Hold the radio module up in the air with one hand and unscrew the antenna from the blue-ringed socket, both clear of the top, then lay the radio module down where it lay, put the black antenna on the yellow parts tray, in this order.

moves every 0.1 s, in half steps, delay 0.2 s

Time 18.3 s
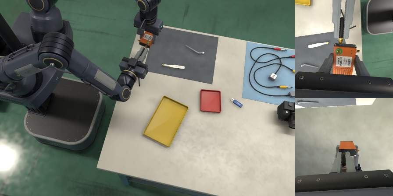C565 R504740419544500590411510544015e434676372 L508742432500600500410500544049e452667486

R497498499503500507500
R498498501520500541500
R498498501538500577500e500504491
R498498501548500597500
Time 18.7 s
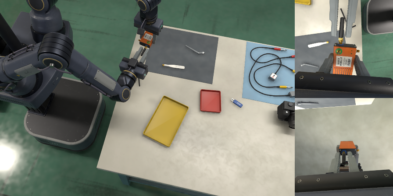C565 R504740419544500590410497544018e434675371 L508742433500600500410500544049e452667486

R498498501550500600500
R498498501551500602500e502504488
R498498501550500600500
R497500503549500599500
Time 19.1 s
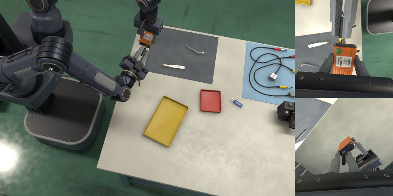C565 R504740419544500590440425530018e433676368 L508742432500600500410500544049e452667486

R498500501550500600500
R498498501551500602500e500504491
R498498501551500602500
R498498501549500599500
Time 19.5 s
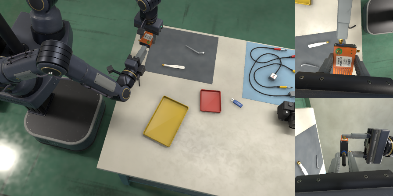C565 R504740419545500590508400496018e433676365 L508742432500600500410500544049e452667486

R497498499550500600500e502504490
R497498499550498600500
R498498501549498599500
R500498500548500601500e500504491
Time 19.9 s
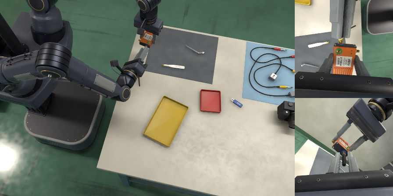C565 R504740420544500590571438465018e433676363 L508742432500600500410500544049e452667486

R497498499548500601500
R496498500549500599500
R497498499550500600500e499504494
R498498501547500599500
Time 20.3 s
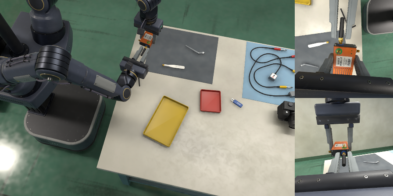C565 R504740420544500590589516457018e432677360 L508742433500600500410500544049e452667486

R498498501547500599500
R497498499550500600500e501504493
R497498499551500602500
R498500501551500602500
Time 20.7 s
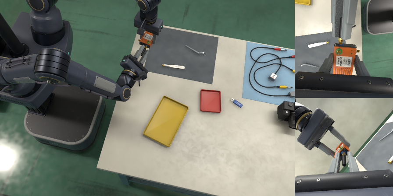C565 R504740419544500590551582475018e432677359 L508742432500600500410500544049e452667486

R498498501549500603500
R497500499549500603500e501502497
R498498501546500596500
R496498502530500559500
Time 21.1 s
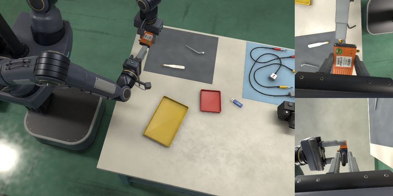C565 R505740419544500590479597510018e432678357 L508742432500600500410500544049e452667486

hold
hold
R498498501500500500482
hold
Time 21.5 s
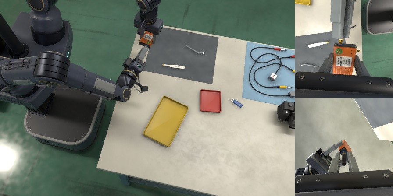C565 R504740420544500590455586522018e432678357 L508742432500600500410500544049e452667486

hold
R497500499
hold
hold
R497498499497500493500
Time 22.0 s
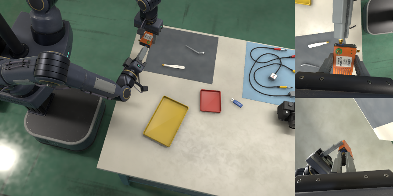C565 R504740420544500590455586522009e432678357 L508742432500600500410500544049e452667486

R497498499480500459500
R497498499461500421500
R498498501452500405500e503498512
R498498501450502400500
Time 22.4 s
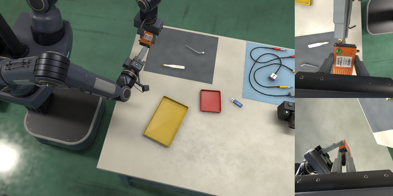C565 R504740420544500590482598509009e432678357 L508742432500600500410500544049e452667486

R498498501451502397500
R499498498452500399500e504502509
R499498498450500400500
R498498501450500400500
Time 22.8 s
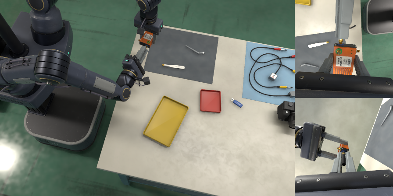C565 R504740420544500590552582475009e432677359 L508742432500600500410500544049e452667486

R498498501452500399500e502500510
R497498499451500397500
R497498499451500397500
R497496499451500397500e502498510
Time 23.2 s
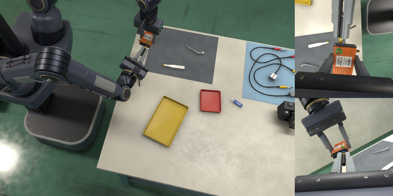C565 R504741420544500590589514456009e432677361 L508742432500600500410500544049e452667486

R498496501451500397500
R498498501453500401500
R498498501451500401500e503500512
R497498499450500400500
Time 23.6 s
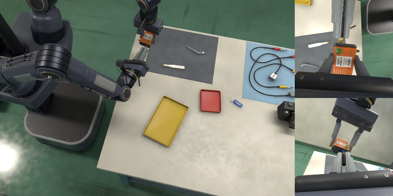C565 R505740420544500590570437466009e433677363 L508742433500600500410500544049e452667486

R496498500452500399500
R496498500451500397500e504500514
R496498500450500400500
R496498500449500398500
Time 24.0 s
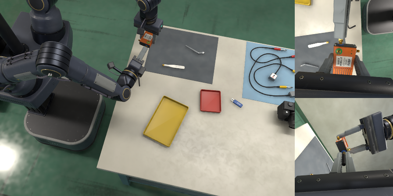C565 R505740419544500590506400497009e433676365 L507742432500600500410500544049e452667486

R497498497450500400500e504502514
R497498497450500400500
R497498497452500399500
R497500497452500399500e504504514
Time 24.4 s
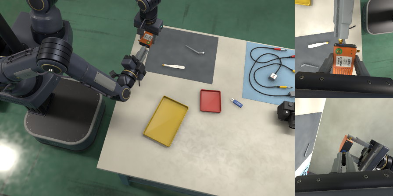C565 R504740419545500590439427531009e433675368 L507742432500600500410500544049e452667486

R496500495450500400500
R496498495452500405500
R496498495470500441500
hold
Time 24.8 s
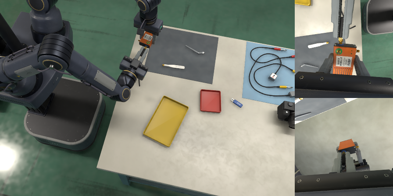C565 R504740419544500590410499544009e434675371 L507742432500600500410500544049e452667486

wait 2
R497498499500500500500
hold
R497498499
hold
R497498499500500500500
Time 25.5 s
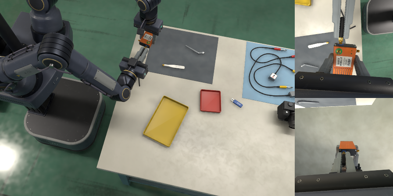C565 R504740419544501590411511544009e433675371 L507742432500600500410500544049e452667486

hold
hold
hold
R497498499500500500510
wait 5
R497500499507500510500
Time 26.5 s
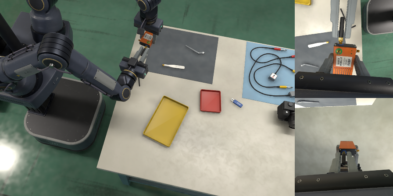C565 R504740419544501590411511544019e433675371 L508742433500600500410500544049e452667486

R497500499524500546500
R497500497539500581500
R497498497546500596500e499502487
R497498499550500600500
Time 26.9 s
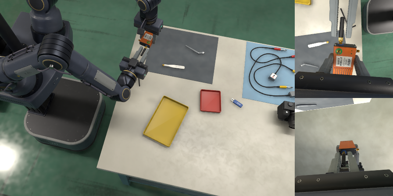C565 R504740419544500590411486544019e433676369 L508742433500600500410500544049e452667486

R499498503551500602500
R499498503551500602500e502504488
R498498501550500600500
R498498501550500600500
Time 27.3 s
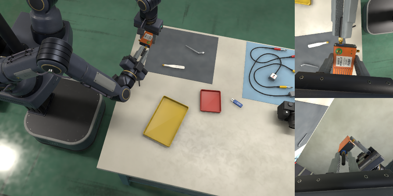C565 R504740419544500590449418525019e433676366 L508742433500600500410500544049e452667486

R498498501549500599500e500504491
R498498501550500600500
R498498501550500600500
R497498499550500600500e500504491
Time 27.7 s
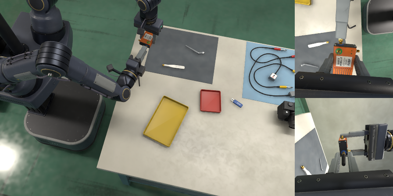C565 R504740419544500590518402491019e433676364 L508742432500600500410500544049e452667486

R497498499550500600500
R498500501548500601500
R497498499547500599500e501504493
R497498499550500600500
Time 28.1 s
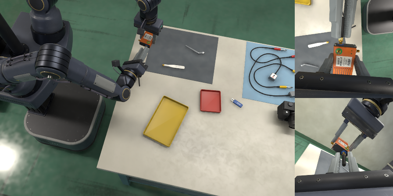C565 R504740419545500589577448462019e432677362 L508742433500600500410500544049e452667486

R498498501550500600500
R498500501550500600500e501506493
R497498499549500599500
R496498502549500599500
